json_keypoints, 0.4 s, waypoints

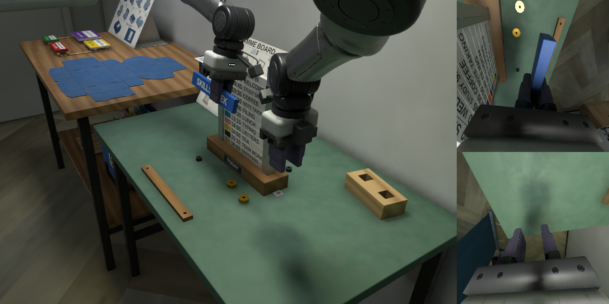R 354 -312 940, 0 1 -100, 100 0 0, 30. L 371 -35 972, -20 2 -98, -98 4 20, 11. Camera -94 -813 1337, 46 73 -50, 85 -53 1
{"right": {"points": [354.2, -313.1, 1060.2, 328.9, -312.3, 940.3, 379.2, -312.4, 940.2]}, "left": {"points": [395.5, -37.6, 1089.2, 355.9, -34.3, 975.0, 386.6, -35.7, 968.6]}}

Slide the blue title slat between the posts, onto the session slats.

{"right": {"points": [354.2, -313.1, 1060.1, 328.8, -312.3, 940.2, 379.2, -312.4, 940.1]}, "left": {"points": [474.2, -32.2, 1176.1, 426.6, -30.6, 1065.5, 445.9, -30.4, 1059.0]}}
